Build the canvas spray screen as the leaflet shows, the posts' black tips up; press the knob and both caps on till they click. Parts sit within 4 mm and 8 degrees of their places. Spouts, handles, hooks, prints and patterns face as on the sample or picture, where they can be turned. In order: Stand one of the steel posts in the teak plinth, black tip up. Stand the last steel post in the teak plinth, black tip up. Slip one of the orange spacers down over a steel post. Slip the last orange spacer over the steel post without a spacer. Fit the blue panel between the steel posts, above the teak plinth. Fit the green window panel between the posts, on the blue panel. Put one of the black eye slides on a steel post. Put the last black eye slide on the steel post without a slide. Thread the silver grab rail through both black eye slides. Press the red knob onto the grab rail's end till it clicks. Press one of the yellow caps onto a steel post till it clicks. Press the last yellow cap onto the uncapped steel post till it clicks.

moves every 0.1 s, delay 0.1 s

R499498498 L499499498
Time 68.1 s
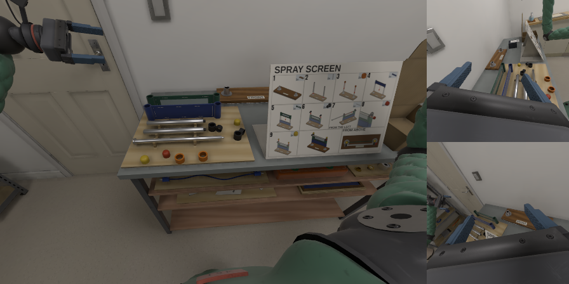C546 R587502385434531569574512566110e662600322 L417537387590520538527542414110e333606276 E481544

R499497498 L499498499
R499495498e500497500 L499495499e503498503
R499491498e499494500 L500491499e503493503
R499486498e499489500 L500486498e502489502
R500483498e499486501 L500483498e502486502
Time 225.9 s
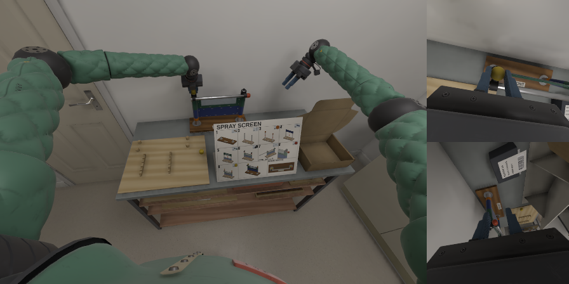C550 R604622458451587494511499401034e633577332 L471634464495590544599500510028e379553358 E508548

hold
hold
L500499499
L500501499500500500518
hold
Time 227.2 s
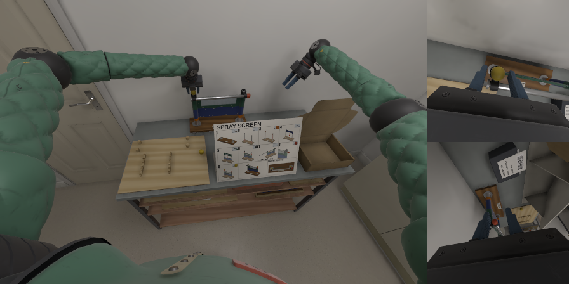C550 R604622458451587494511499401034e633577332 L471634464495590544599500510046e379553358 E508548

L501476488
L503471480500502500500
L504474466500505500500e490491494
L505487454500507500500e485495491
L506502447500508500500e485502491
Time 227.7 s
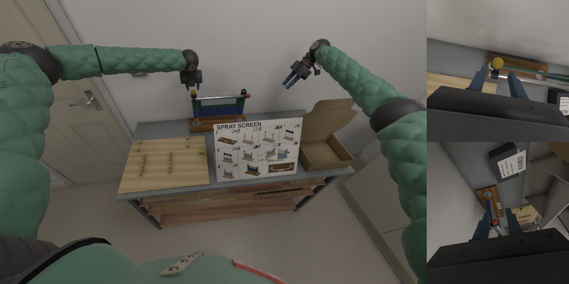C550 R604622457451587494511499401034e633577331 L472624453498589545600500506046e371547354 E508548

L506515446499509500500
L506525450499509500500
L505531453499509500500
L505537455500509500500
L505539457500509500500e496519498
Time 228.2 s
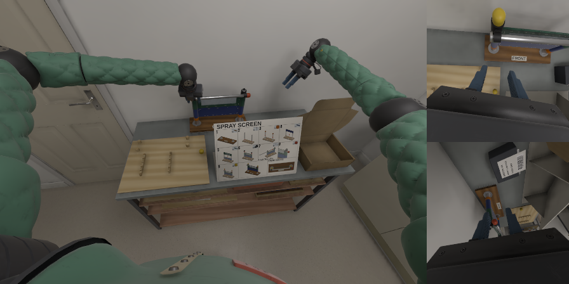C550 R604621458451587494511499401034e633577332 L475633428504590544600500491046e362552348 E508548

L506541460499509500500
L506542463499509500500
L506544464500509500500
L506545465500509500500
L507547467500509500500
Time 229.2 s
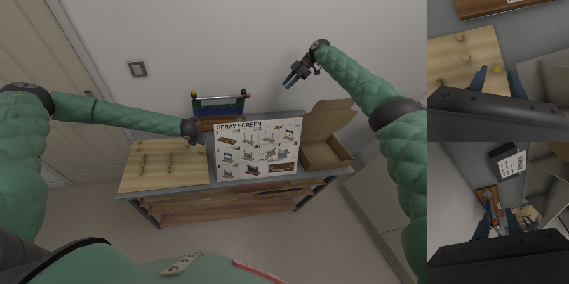C549 R604622458451587494511499401034e633577332 L481681398517590541592500461046e362575347 E508548

L502510500
hold
hold
L500498499
L500500500
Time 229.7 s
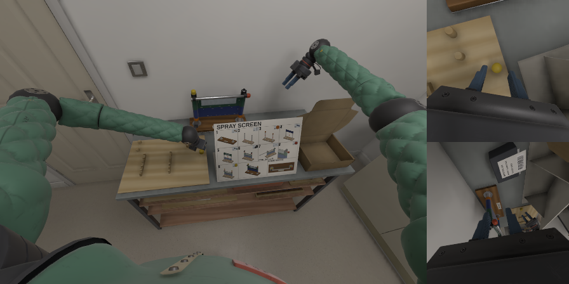C550 R604622458451587494511499401034e633577332 L482685398518590540591500460046e363577347 E508548

L501506501
L501514502
L502521503
L502525504
L502524503
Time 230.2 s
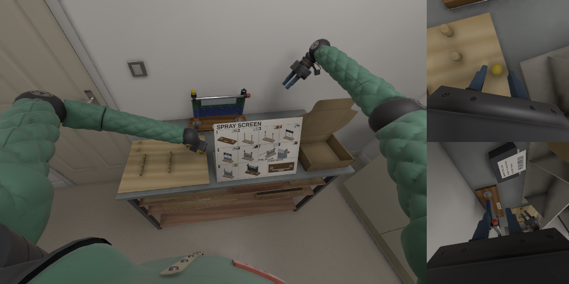C549 R604622458451587494511499401034e633577333 L482691399518590540591500459046e365580348 E508548

L502518502
L501509501
hold
L500499499500500500500
L500498499500500500460
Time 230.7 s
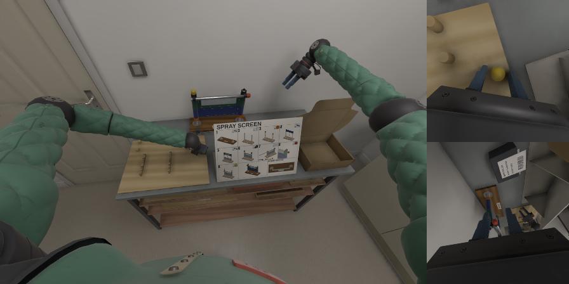C550 R604622458451587494511499401034e633577332 L483699401518590540591500459046e368585348 E508548

L500498499500500500460
L500498499500500500463
L500499499
hold
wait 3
L500493499
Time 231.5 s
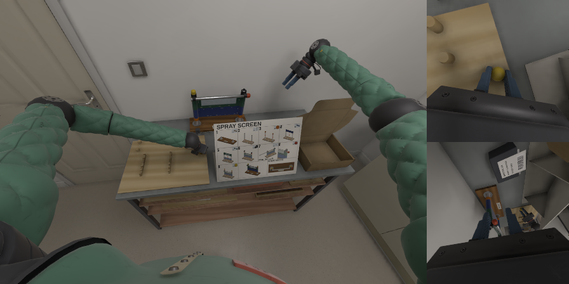C550 R604622458451587494511499401034e633577332 L483699401518590540591500459028e368585348 E508548

L500485499
L499470502
L499458505
L500450512e500471506
L501448520e503468508
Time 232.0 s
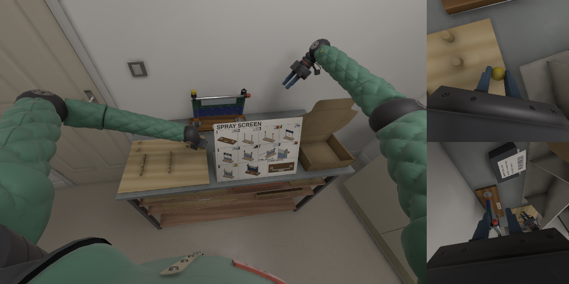C550 R604622458451587494511499401034e633577332 L483684404518590540591500460028e365576348 E508548

L504450526
L509453530
L516455531
L521458531
L526459530
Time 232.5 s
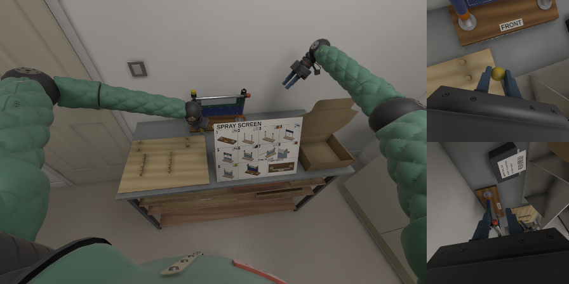C550 R604622458451587494511499401034e633577332 L487662417518590540591500459028e367564351 E508548

L528461529
L530462527e536485520
L531462527e536485520
Re480497513 L532461527e538486518
L532463525e538491517
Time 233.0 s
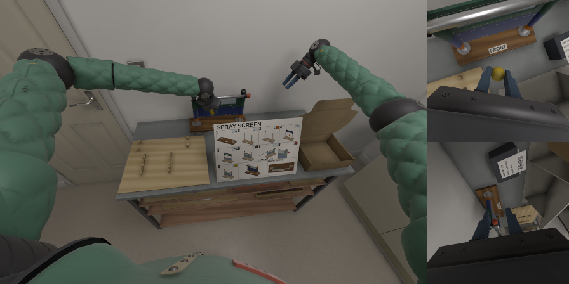C550 R604622458451587494511499401034e633577332 L502644432518590540591500459028e380554359 E508548

L533462525e539491516
L533461526e542491516
L534464526e544492515
L536467527
L539472529
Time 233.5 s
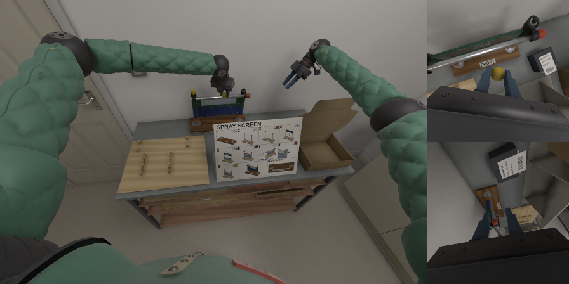C550 R604621457451587494511499401034e633577332 L521623447518590540591500459028e401545367 E508548

L540479530
L541487531
L541495531e565513512
L538509528e563520509
L530520523e555528506
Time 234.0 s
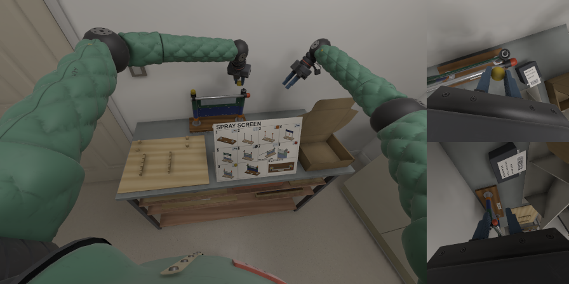C550 R603622457451587494511499401034e633577331 L542620463518590540591500459028e426546372 E508548

L517524513e539529505
L505519505e524522501
L498510500
L497503498
hold
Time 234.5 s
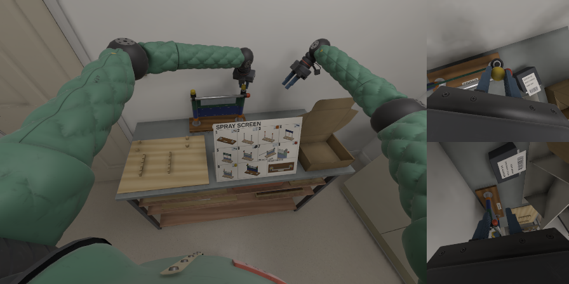C550 R603622457451587494511499401034e633577331 L547628467518590540591500459028e433552372 E508548

hold
hold
hold
L498499499
hold
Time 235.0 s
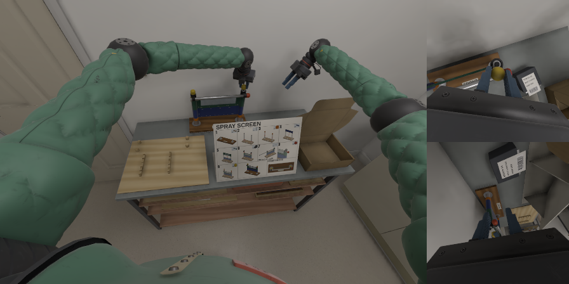C550 R603622457451587494511499401034e633577331 L547628467518590540591500459028e433552373 E508548

hold
L498498498
hold
hold
L500500504
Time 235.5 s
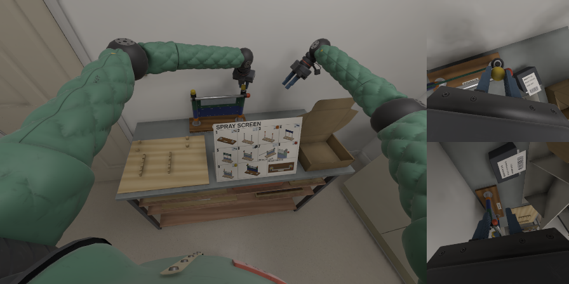C550 R603622457451587494511499401034e633577331 L547628467518590540591500459028e433552373 E508548

L502503508
L503505510
L503506510
L501505506
L499505501
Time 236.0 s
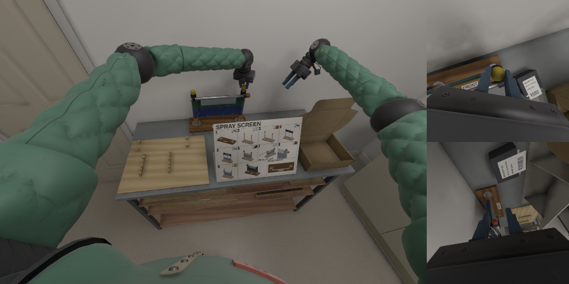C550 R603622457451587494511499401034e633577331 L548631472518590540591500459028e437555373 E508548

L498504498
L498504498
hold
hold
hold
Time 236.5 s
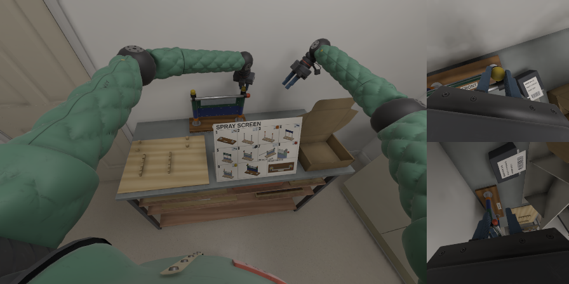C550 R603622457451587494511499401034e633577331 L548634472518590540591500459028e438557373 E508548

L499501499
L499504499
L499506498
L499509498
L499512499
L499514499
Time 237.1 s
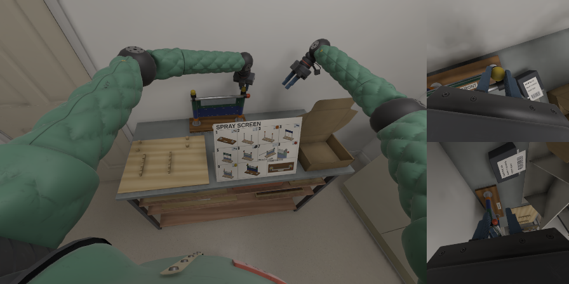C549 R603622458451587494511500401034e632577333 L549634472518589541591500459028e439558374 E508548

hold
hold
L499509500e517511500
L499505499e515509500
L499500499e514507500
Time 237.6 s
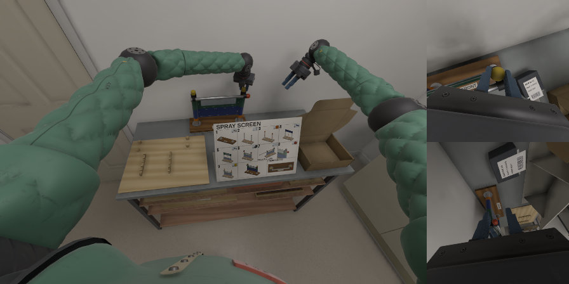C549 R604622459451587494511499401034e632577334 L549634473518589541591500459028e440557374 E508548

L499496498500501500500
L498495498
L498495497501500500500
hold
hold
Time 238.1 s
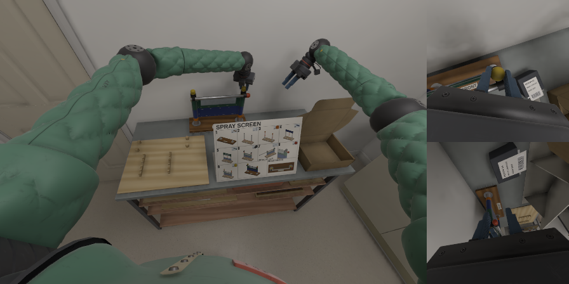C550 R603622457451587494511499401034e633577331 L548634471518590541591500459028e438556372 E508548

hold
L499499499
L499501499500500500518
L499501499
hold
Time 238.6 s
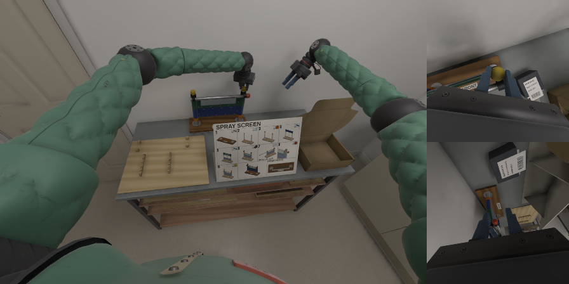C550 R603622457451587494511499401034e633577331 L549634472518590541591500459028e438556373 E508548

hold
hold
hold
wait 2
L497491496
L495484492
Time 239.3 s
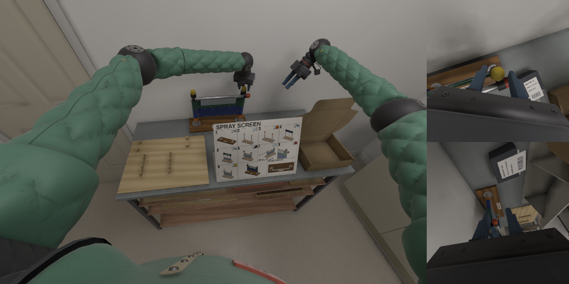C550 R603622457451587494511499401034e633577331 L549634472518590541591500459046e439557373 E508548

L493477488
L490476485
L484474480e487489499
L478475475
L473474471
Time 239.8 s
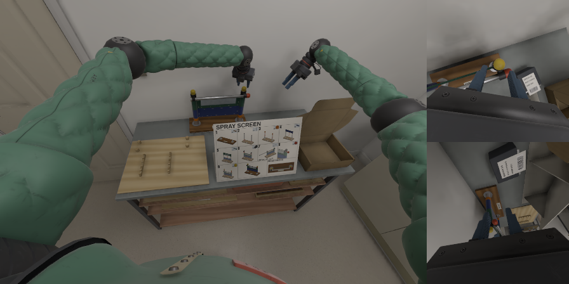C550 R603622457451587494511499401034e633577331 L543623464518589541591501459046e426547372 E508548

L473475470
L478479475
L486487483
L493493492
hold
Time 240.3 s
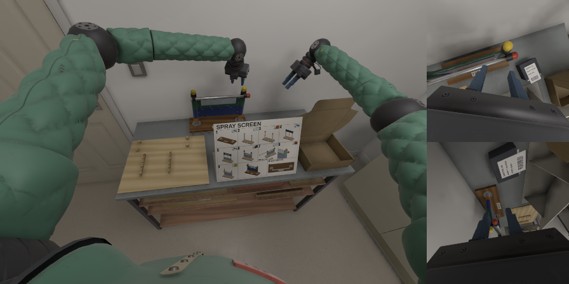C550 R604621457451587494511500401034e633577332 L534614454518589541591500459046e414542370 E508548

hold
hold
hold
hold
L498497497
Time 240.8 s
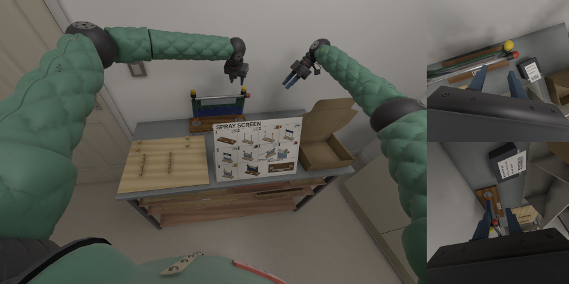C550 R603622457451587494511499401034e633577331 L534614453518590541591500459046e413542369 E508548

hold
hold
hold
hold
hold
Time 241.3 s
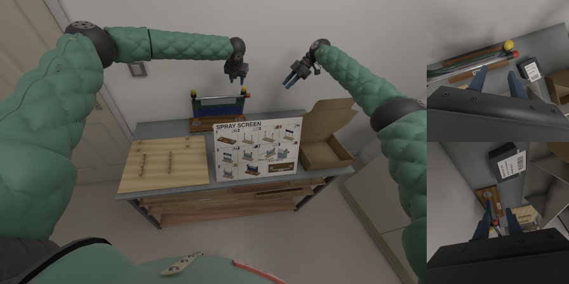C550 R603622457451587494511499401034e633577332 L534614453518590541591500459046e413541369 E508548

hold
hold
hold
hold
hold
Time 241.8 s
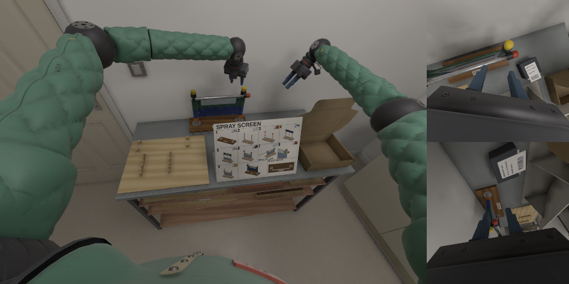C550 R603622457451587494511499401034e633577331 L534614453518590541591500459046e413541369 E508548

done
